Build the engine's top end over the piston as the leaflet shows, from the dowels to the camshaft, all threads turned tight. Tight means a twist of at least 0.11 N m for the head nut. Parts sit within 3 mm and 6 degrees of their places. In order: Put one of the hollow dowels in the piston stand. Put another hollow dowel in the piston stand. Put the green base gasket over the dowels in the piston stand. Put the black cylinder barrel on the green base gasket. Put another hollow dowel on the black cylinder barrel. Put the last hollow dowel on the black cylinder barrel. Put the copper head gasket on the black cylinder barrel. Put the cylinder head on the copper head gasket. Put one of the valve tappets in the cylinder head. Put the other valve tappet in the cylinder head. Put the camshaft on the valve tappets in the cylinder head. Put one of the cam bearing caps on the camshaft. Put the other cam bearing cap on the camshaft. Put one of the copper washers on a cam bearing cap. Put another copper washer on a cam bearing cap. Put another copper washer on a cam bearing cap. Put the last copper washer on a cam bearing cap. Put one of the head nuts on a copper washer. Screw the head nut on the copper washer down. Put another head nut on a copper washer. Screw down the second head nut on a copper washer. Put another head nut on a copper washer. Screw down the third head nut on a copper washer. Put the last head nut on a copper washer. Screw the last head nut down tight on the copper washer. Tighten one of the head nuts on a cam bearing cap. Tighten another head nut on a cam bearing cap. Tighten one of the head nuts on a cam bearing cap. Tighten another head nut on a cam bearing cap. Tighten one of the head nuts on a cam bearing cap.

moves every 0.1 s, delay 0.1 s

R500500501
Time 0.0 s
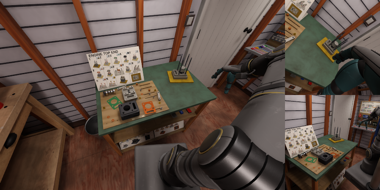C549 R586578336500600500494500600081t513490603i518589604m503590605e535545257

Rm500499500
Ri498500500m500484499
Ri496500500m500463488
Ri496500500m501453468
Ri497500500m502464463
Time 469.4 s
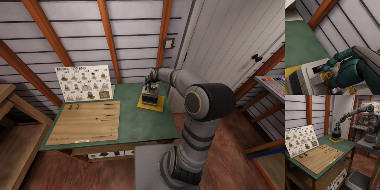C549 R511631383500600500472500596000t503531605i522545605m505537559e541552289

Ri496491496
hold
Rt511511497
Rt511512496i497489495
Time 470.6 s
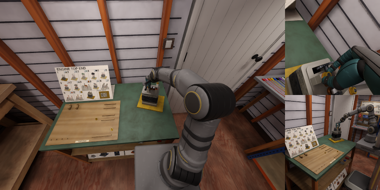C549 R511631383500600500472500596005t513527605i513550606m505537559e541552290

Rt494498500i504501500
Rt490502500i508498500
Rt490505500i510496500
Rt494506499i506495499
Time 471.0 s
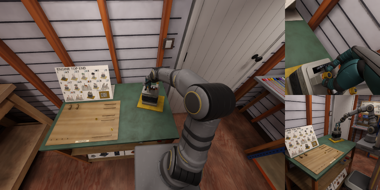C549 R511631383500600500472500596008t508524605i518552606m505537559e541552290

Rt501509499i500492498
Rt508512498i495487496
Rt511514497i494486495
Rt512509498i495491497
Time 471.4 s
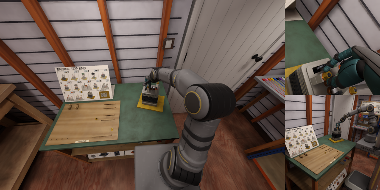C549 R511631383500600500472500596000t504531604i522544604m505537559e541552290

hold
Rt512510497
Ri498490495
Rt510513495
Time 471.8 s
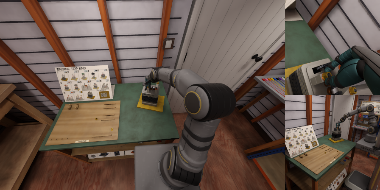C549 R511631383500600500472500596000t507529605i518546606m505537559e541552290

Rt510514494i498488494
Rt509515494i498487494
hold
hold
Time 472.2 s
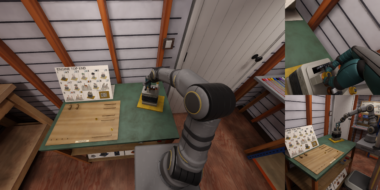C549 R511631383500600500472500596002t511528604i516548605m505537559e541552290

Rt502499500i498502500
Rt502496500i498505500
Rt501496500i499505500
Rt497497500i503503500
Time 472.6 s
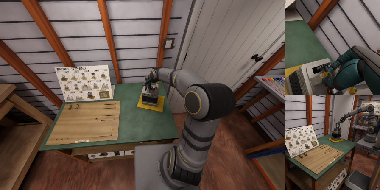C549 R511631383500600500472500596005t513526605i513550605m505537559e541552290

Rt492500500i507500500
Rt490504500i510496500
Rt491506500i508495500
Rt498508499i503493499
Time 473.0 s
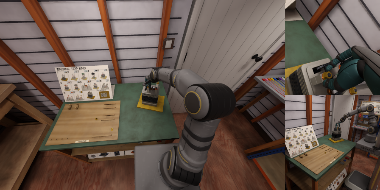C549 R511631383500600500472500596007t506525605i520552606m505537559e541552290

Rt506511498i496489497
Rt511513497i493486495
Rt513509499i495490497
Rt512508499i497492497
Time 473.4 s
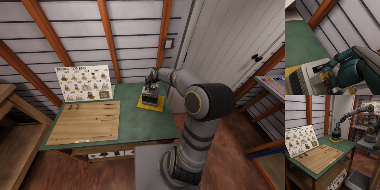C549 R511631383500600500472500596000t504532604i521544605m505537559e541552290

hold
Rt510510497
Rt510511497i497490496
Ri497490495
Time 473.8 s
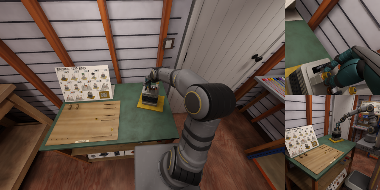C549 R511631383500600500472500596000t507529605i520545606m505537559e541552290

Rt510512496
hold
hold
Rt505514495i498487494
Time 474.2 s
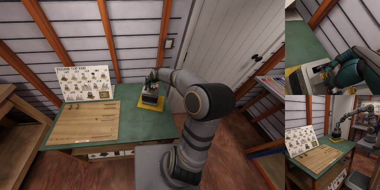C549 R511631383500600500472500596001t509529605i519547605m505537559e541552290

Rt502508497i499494497
Rt498500499i502502499
Rt497497500i503505500
Rt499496500i501504500
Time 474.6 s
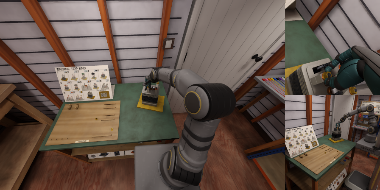C549 R511631383500600500472500596002t507528604i519548605m505537559e541552290

Rt502496500i497504501
Rt505497500i495503500
Rt506498500i495502500
Rt500501500i501500500
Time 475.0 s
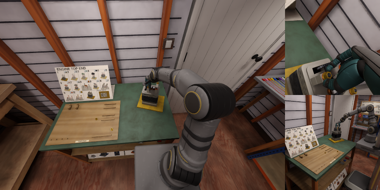C549 R511631383500600500472500596009t509524604i516553605m505537559e541552290

Rt500501500i499501500m500499503
Rt502501500i498501500m500499504
Rt503502500i496501500
Rt502505500i498497500
hold
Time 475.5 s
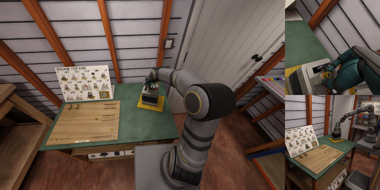C549 R511631383500600500472500596008t512525604i514554605m505536562e541552290

Rt501500500i500495500
Rt500499500i500495500
Rt500505499i500497499
Rt501512497i501493497m500500498
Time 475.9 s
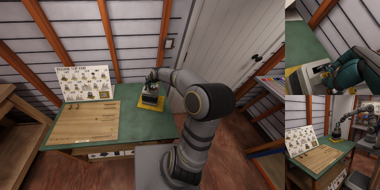C549 R511631383500600500472500596005t512526605i513550606m505536562e541552290

Rt501517495i502489495m500500497
Rt501513496i502490496
Rt501513495i502490496m500500497
Ri502489496m500500497
hold
Rm500500497
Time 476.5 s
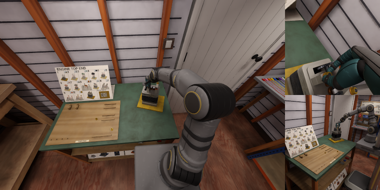C549 R512628380500600500471500596001t514529604i514549604m506537557e543549288

hold
hold
Rt499512496m500500498
hold
hold
Rm500501498
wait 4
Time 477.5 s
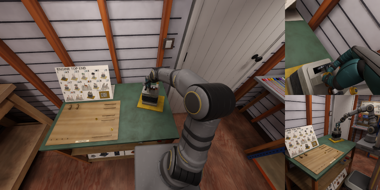C549 R512628380500600500471500596001t514529604i514548604m506538552e543549288

Rt501509497i501491497m500500501
Rt500497500i500503500m500500502
Rt499495500i500505500
Rt496497500i504504500m500500502
Rt492500500i507500500m500500502
Rt490504500i509497500
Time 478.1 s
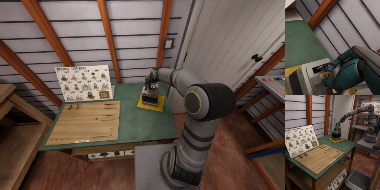C549 R511631383500600500472500596007t512525604i516553605m506538555e541552290

Rt493505500i507495500m500500502
Rt499507499i501493499
Rt506511498i496489497
Rt510514497i493486495
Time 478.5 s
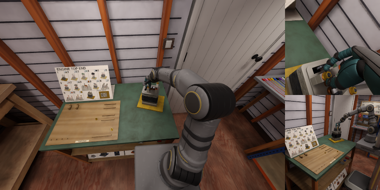C549 R511631383500600500472500596000t505530604i523546604m506538557e541552290

Rt512510498i495490496
Rt512511497m500500501
Ri498490496
Rt511513495i498490495
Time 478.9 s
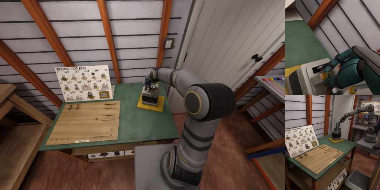C549 R511631383500600500472500596000t508529605i520546605m506538557e541552290

Rt510514494i497488494
Rt510515494
Ri497487494
Rt509517494
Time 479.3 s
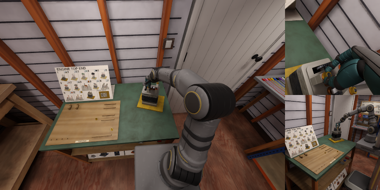C549 R511631383500600500472500596001t510529604i518547605m506538558e541552290

hold
Rt504501500i497501500
Rt504498500i497504500
Rt504497499i498505499
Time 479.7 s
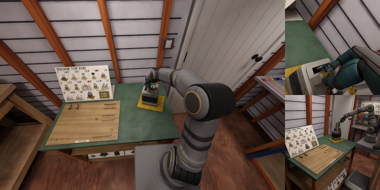C549 R511631383500600500472500596004t513527605i514549605m506538558e541552290

Rt500498499i501503499
Rt494499499i506501500
Rt489502500i509498500
Rt489505500i509496500
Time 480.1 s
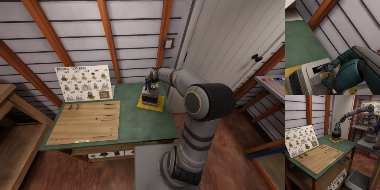C549 R511631383500600500472500596007t512525604i517553604m506538558e541552290

Rt495506500i505494500
Rt503510499i499491498
Rt509514497i494486496
Rt511515496i494487495
